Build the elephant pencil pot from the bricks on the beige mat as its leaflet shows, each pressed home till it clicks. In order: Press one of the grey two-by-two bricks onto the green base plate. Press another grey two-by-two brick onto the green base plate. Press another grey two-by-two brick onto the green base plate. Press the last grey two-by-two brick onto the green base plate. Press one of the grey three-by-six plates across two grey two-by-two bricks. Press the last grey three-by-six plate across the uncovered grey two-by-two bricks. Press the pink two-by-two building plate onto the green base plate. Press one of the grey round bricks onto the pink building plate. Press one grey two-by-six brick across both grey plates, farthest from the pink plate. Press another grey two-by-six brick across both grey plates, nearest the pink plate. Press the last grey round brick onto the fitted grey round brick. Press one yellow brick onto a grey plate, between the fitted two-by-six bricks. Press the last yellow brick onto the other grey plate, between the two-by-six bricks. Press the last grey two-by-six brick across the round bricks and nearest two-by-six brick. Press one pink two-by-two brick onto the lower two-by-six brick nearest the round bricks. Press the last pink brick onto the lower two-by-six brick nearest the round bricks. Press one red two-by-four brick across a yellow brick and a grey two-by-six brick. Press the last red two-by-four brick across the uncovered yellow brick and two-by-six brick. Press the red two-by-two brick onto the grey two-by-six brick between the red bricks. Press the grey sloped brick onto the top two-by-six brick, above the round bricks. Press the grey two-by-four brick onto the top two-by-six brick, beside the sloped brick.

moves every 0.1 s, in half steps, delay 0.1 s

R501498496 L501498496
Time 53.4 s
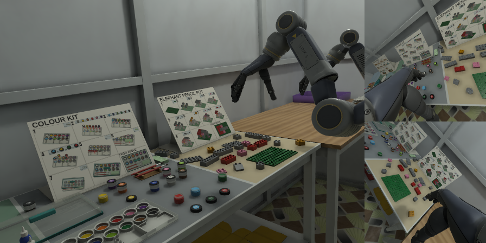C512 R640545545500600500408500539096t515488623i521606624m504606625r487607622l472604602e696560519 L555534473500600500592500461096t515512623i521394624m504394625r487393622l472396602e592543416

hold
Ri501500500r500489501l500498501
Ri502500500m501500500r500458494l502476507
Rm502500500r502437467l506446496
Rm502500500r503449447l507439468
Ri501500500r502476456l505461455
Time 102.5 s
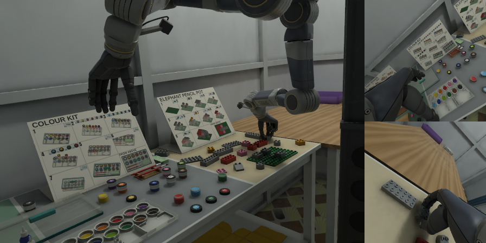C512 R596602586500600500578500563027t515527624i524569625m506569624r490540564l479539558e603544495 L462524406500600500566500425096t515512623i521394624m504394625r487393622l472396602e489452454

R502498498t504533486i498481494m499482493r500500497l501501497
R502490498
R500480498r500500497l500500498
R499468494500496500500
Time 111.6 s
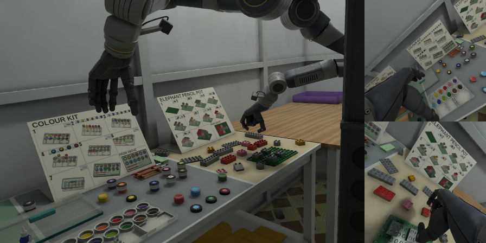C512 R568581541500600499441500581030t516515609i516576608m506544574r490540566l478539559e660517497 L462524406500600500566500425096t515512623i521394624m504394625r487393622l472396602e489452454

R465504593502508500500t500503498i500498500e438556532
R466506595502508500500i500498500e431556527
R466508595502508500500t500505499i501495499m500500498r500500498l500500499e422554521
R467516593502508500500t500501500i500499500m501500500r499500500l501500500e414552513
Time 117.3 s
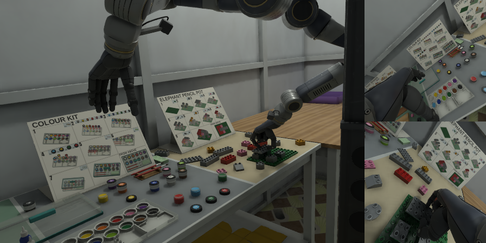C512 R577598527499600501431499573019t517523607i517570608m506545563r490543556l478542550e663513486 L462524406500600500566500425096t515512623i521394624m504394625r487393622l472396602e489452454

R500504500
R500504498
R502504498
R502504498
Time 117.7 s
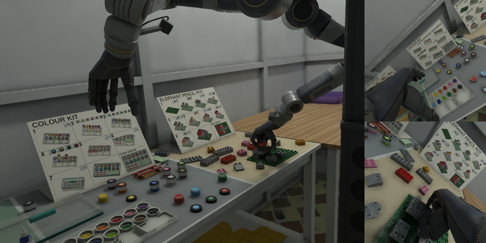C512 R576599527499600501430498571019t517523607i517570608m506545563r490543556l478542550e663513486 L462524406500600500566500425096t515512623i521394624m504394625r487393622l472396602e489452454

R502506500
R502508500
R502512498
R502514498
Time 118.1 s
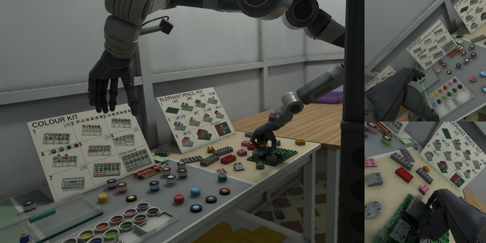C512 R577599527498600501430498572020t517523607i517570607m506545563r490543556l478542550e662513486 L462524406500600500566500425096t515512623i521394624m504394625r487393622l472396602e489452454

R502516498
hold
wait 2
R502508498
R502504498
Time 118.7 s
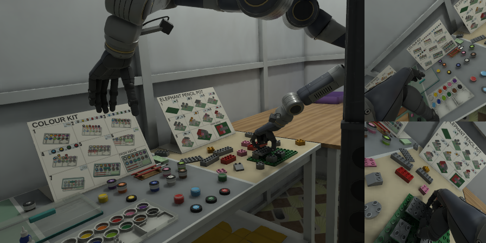C512 R577600527498600502430497572020t517522606i517570606m506545563r490543556l478542550e662513485 L463524406500600500566500425096t515512623i521394624m504394625r487393622l472396602e489453454

R502502498
R502500498t500507498i501495499
Rt500502499i500498499
Rt500499500i500501500
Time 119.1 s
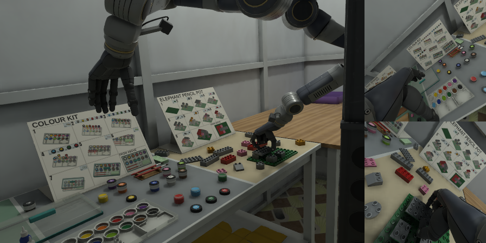C512 R577600527499600501430498572020t517522607i517570606m506545563r490543556l478542550e662513486 L462524406500600500566500425096t515512623i521394624m504394625r487393622l472396602e489453454

Rt500497500i500502500
Ri500503500
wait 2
Ri499502500
R500498500t499499499
R498492502
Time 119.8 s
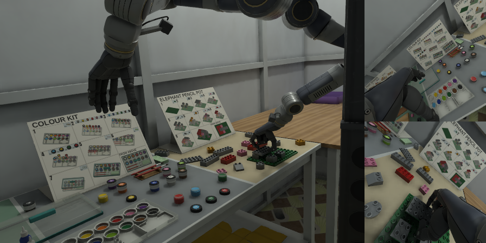C512 R577600527499600501430498572024t517520607i517572606m506545563r490543556l478542550e662513486 L462524406500600500566500425096t515512623i521394624m504394625r487393622l472396602e489452454

R495488503498500498500i500500501m500500501r500499501l500500501
R498490502i500500501m500499505r500498504l500498503
Rt501500500m500499506l501497504
Ri500501501m500500506r500499506l500499504
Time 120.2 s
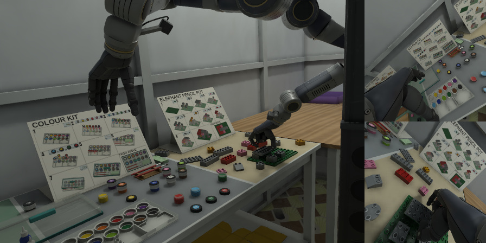C512 R576598528500600500430500571025t516519606i517574607m506544566r490541558l478541552e663513488 L462524406500600500566500425096t515512623i521394624m504394625r487393622l472396602e489452454

Rt500503501i500497501m500500508r500499507l501499506
Rt501511501i501489501
Rt501511500i501488500
Ri501495500m500500501
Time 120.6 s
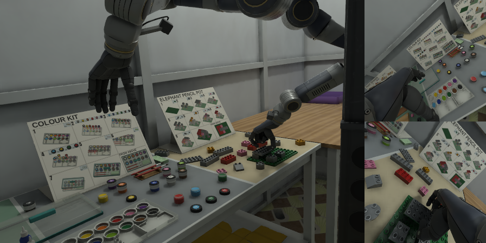C512 R576598528500600500430500572020t517522607i517570608m506544574r490540565l479539558e663513488 L462524406500600500566500425096t515512623i521394624m504394625r487393622l472396602e489452454

Rt500506500i500496500l500500501
Rt499495499i500498499m500500499
R500500498t500497499i501494498m500500497r500500498l500501499
Rt500501500i500498500m500499500r500500501l500501500
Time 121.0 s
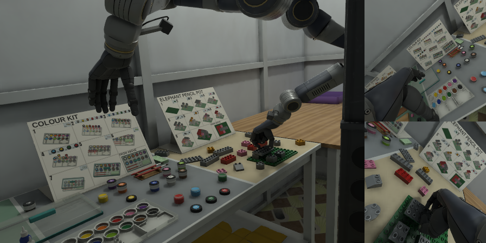C512 R576598528500600500430500572009t517529606i518562608m506544574r490540566l479539560e663513488 L462524406500600500566500425096t515512623i521394624m504394625r487393622l472396602e489452454

Rt501503500m500500501r500500501l501500500
Rt500504500r500500501l500499501
Rt500500499i500499499
Rt500503499i501496498m500500499r500500498l500500499
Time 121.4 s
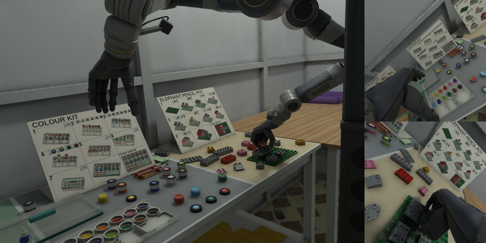C512 R576598528500600500430500572006t518531606i518561608m506543574r490540566l479539560e662514488 L462524406500600500566500425096t515512623i521394624m504394625r487393622l472396602e489452454

R502502500t500501500i500499499m500500501r500500499l501500500
R502510498t500503499i500498499m500500499r500500499l500500499e499504506
R502520498t500501501i499502501m500500501r500500501l500500501
R502526498t500500501i499503502
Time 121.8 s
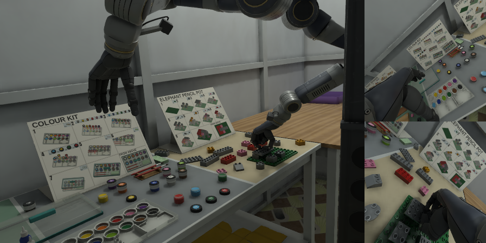C512 R575599528500600501430499571002t518533605i519558605m506543573r490540565l479539559e662514488 L462524406500600500566500425096t515512623i521394624m504394625r487393622l472396602e489453454

R505530497
R505532497i499504504
R505534497t500498503
R505534497t500499502i499504504l500500499
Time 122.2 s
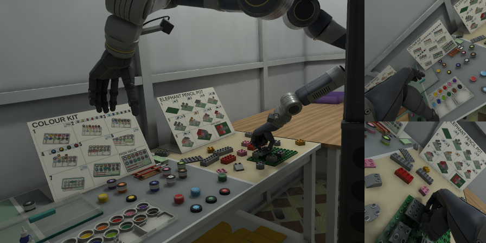C512 R575600528498600501430498572001t517535603i519558604m506543574r490540566l479539560e662515488 L463524406500600500566500425096t515512623i521394624m504394625r487393622l472396602e489452454

R505534497t500501502i499501504m500500498r500500498l500500498
Rt501503501i500499503m500500497r500500497l501500497
Rt501504501i500498503m500500497r500500497
Rm500500497r500500497l501501497
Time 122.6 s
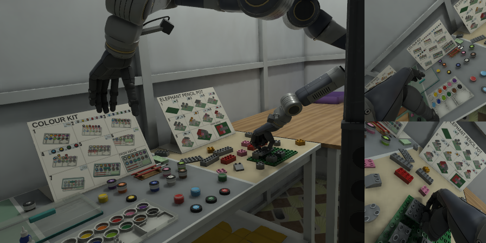C512 R575600528497600501430497572000t517537602i519557602m506543572r490540564l479539558e661515488 L463524406500600500566500425096t515512623i521394624m504394625r487393622l472396602e489453454

Rt501502502m500500497r500500497
R507530495t501501503i499502504m500500497r500500497l501500498
R507520495i499502505m500500497r500500497l500500498
R507510495t501499504i499503505m500500497l500500498
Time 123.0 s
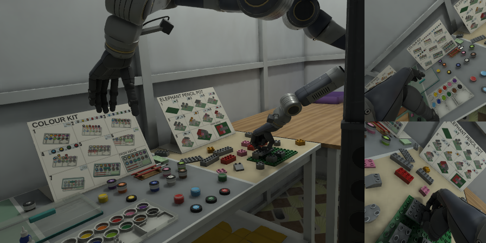C512 R575601528498600501430498572000t517539601i520556601m506543568r490540561l479540555e661515488 L463524406500600500566500425096t515512623i521394624m504394625r487393622l472396602e489453454

R507502497t501497504i499503505m500500497r500501498
R507496497l500501499
R505492497t500496502m500500501r500501501l500500501
R500486498t500495501i499505502m500500506r500500502l500500503
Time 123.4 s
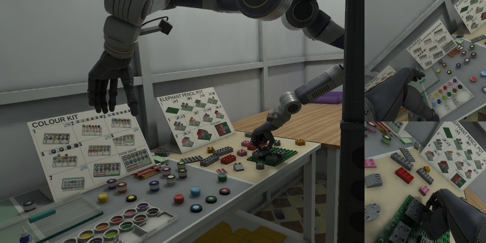C512 R575599528500600500430500571000t518537605i519558606m507543565r491541558l479540553e662514488 L462524406500600500566500425096t515512623i521394624m504394625r487393622l472396602e489453454

R490468500500504500500t499487501i498513501m500501507r500499506l500499503
R471456504500506500500t499487502i498514501m500500506
R437466508500512500500m500500504r499500504l500500502e463546513
R408482510500516500500t500495500l500500502
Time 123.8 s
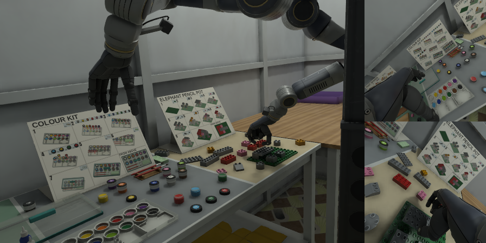C512 R571593528500600500433500574018t517524607i517571608m507543573r491540564l478539556e662515489 L462524406500600500566500425096t515512623i521394624m504394625r487393622l472396602e489452454

R396494511500520500500r500500502
R393500513500520500500l500500502
R393502513500520500500
R395502513500520500500
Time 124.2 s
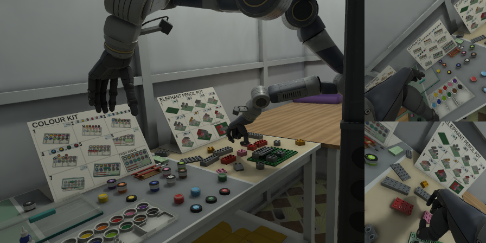C512 R547592531500600500444500583023t517521606i516573608m507543574r490540566l478539559e643532490 L462524406500600500566500425096t515512623i521394624m504394625r487393622l472396602e489452454

R395502513500520500500l501500501
R396502511500520500500
R396502511500520500500
R395502513502518500500
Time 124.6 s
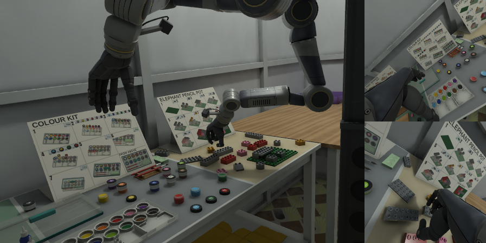C512 R524592534500600500458500591023t517521606i516573608m507543574r490540566l479539560e617543496 L462524406500600500566500425096t515512623i521394624m504394625r487393622l472396602e489452454

R402508513502518500500
R416514510500516502500
R446524505500510502500
R475532503
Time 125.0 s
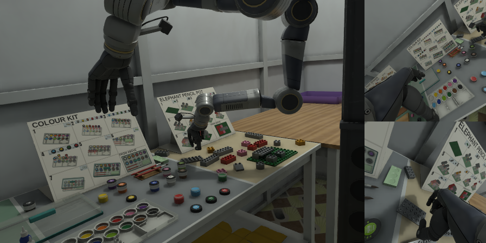C512 R503596537501600500470500596023t517521606i516573608m507543574r490540566l479539560e590543501 L462525406500600500566500425096t515512623i521394624m504394625r487393622l472396602e489452454

R494522501500502502500
hold
hold
hold
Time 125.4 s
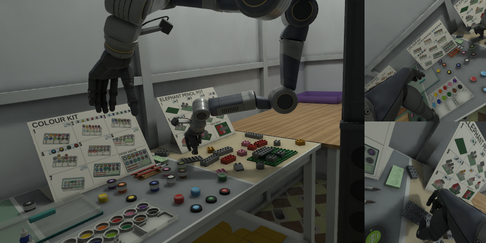C512 R502599537500600500471500596023t517521606i516573608m507543574r490540566l479539560e589543502 L462524406500600500566500425096t515512623i521394624m504394625r487393622l472396602e489452453

R500520498
R501538496
R503538496
R502526498
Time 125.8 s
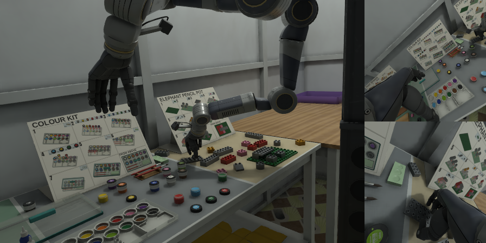C512 R502605536500600500471500596023t517521606i516573608m507543574r490540566l479539560e588543502 L462524406500600500566500425096t515512623i521394624m504394625r487393622l472396602e489452453

R502514498
hold
hold
Rt500504500i500496501
Rt500505500
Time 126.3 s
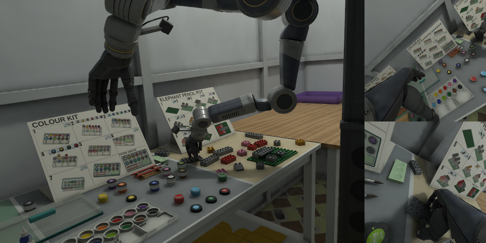C512 R501607536499600500471500596023t517521606i517573607m507543574r490540566l479539560e588543502 L462524406500600500566500425096t515512623i521394624m504394625r487393622l472396602e489452454

Ri500495501
Rt500501500i500499500
Rt501503498i501497498m500500498r500501498l500500498
Rt501506497i501494497m500500497r500500497
Rm500500497l500500497
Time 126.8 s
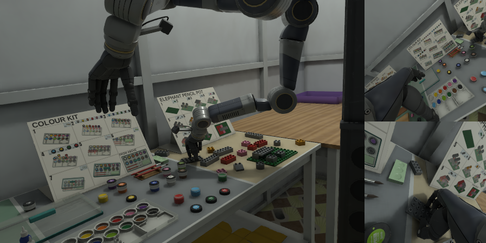C512 R501606536499600500471499596020t517523607i517571607m507543574r490540566l479539559e588543502 L462524406500600500566500425096t515512623i521394624m504394625r487393622l472396602e489452454

R504496501t501507499i501493499m500500497r500500497
R504488501m500500497r500500497l501500498
R504466499m500500497r500500497l501501498
R511450496m500500497r500500497l501501498
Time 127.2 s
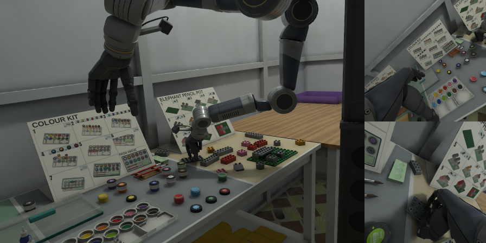C512 R502606536500600500471500596019t517523607i517570608m507543570r490540562l479539556e588543502 L462524406500600500566500425096t515512623i521394624m504394625r487393622l472396602e489452453

R540446492500494500500
R573454484500490498500t501507497m500500497r500500497l500500498
R592470480500486500500
R598484479500484500500t501508497i501492497m500500497r499501498l500500498
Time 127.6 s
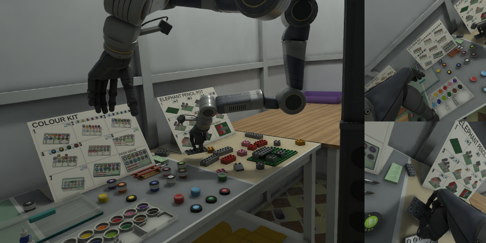C512 R510595534500600500468500595019t517523607i517570608m507543567r491540559l479540554e598544500 L462525406500600500566500425096t515512623i521394624m504394625r487393622l472396602e489452453

R602492480500484500500
R600496478500486500500
R600496478500486500500m500501499r500501499l500501499e607470485
R600496479500484500500e606460489
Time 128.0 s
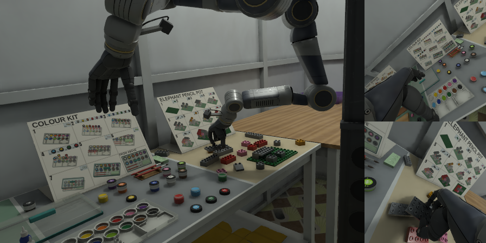C512 R534593529500600500456500590019t517523606i517570608m507544564r490541557l479541552e628540494 L462524406500600500566500425096t515512623i521394624m504394625r487393622l472396602e489452454

R600496479500484498500e604448489
R600494478500484498500t500508498r500501499e602438490
R600494478500484500500e599428494
R600496478500486500500e595420495
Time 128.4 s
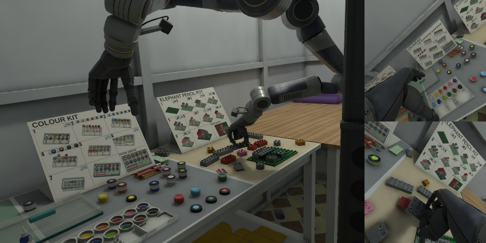C512 R556591524500600501445500583019t517523607i517570608m507544563r490542556l478541551e651526492 L462524406500600500566500425096t515512623i521394624m504394625r487393622l472396602e489452454

R599498477500486500500
R596500479500484500500
R589508481500486500500
R577518483500488500500
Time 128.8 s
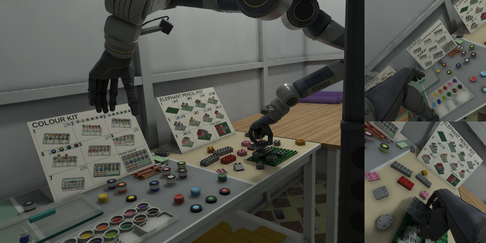C512 R574591520500600501437499577019t517523607i517570608m507544563r490542556l478542551e665511491 L462524406500600500566500425096t515512623i521394624m504394625r487393622l472396602e489452454

R549528488
R522534494498498500500
R505524497
hold
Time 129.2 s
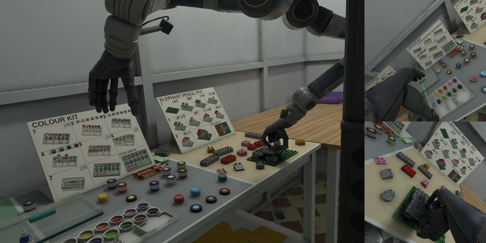C512 R586596518500600500432500574019t517523607i517570608m507544563r490542556l478541551e669503487 L462524406500600500566500425096t515512623i521394624m504394625r487393622l472396602e489453454

hold
hold
hold
hold
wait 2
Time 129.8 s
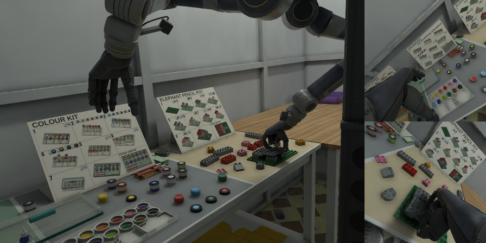C512 R585598518500600500432500574019t517523607i517570608m507544563r490542556l478542551e668504487 L462524406500600500566500425096t515512623i521394624m504394625r487393622l472396602e489453454

hold
R500502502502496502500
R497502505501492504500
R499502504
R502504502
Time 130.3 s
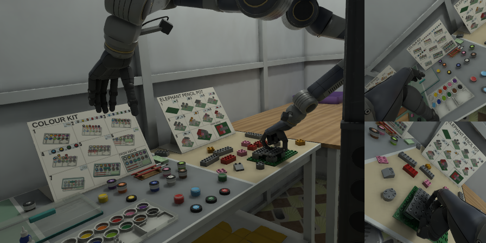C512 R585598518499600500430499571019t517523607i517570608m507544563r490542556l478542551e669504487 L462524406500600500566500425096t515512623i521394624m504394625r487393622l472396602e489453454

R502504500
R500504500
R500504498
R500504498
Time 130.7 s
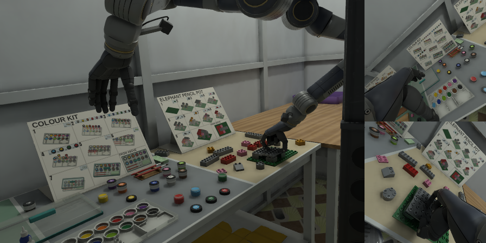C512 R585599519499600500430499571019t517523607i517570608m507544563r490542556l478541551e668504488 L462524406500600500566500425096t515512623i521394624m504394625r487393622l472396602e489453454

R502508498
R502512498500498500500
R502514498e497506505
R502516498e495508503
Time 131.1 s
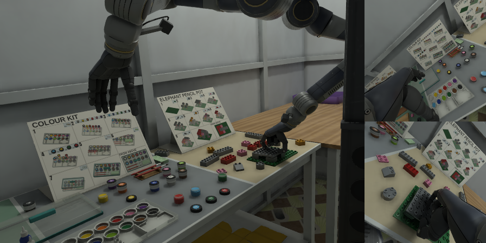C512 R585600519498600500429498571019t517523606i517571607m507544563r490542556l478541551e668505488 L463524406500600500566500425096t515512623i521394624m504394625r487393622l472396602e489452454

Re495508497
hold
hold
R502508498
R502504498
